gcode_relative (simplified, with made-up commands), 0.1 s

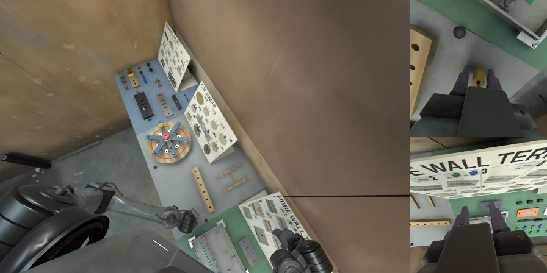R 220 -324 227, 0 0 -100, -50 -87 0, 46. L 83 48 18, 0 0 -100, -96 29 0, 40. Base. Head 29 68. Camera 210 28 968, 33 18 -93, 48 -88 0

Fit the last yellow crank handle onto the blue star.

T2 G91 G1 X-0.3 Y0.7 Z-0.3 A0.0 B0.0 C0.0 S0.0
